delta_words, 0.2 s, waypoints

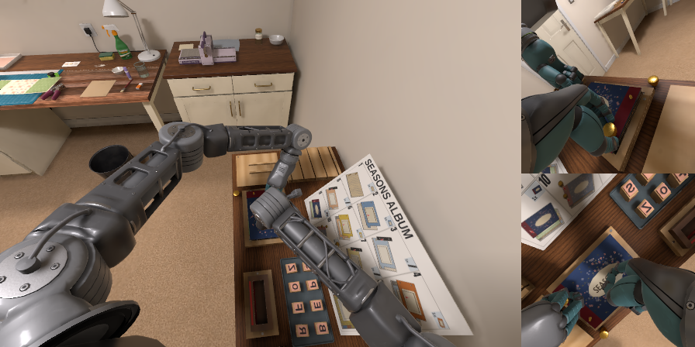R 9 613 306, -23 55 80, 15 83 -53, 0, tips 33 78 94, 28 110 121, 5 40 64, -10 37 58. L 53 655 393, 0 100 1, 50 0 86, 25, tips 15 -27 124, 24 -67 125, 7 -67 125, -10 -40 66. Base. Head 48 55. Camera 686, 0 81 58, 100 0 0

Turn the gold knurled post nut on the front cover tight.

R left 1 down 4 near 1 tipaway 0t500500500i502509496m500500500r500500500 L left 1 near 1 ccw 29t500500500i500500500m500500500r500500499 B500500500
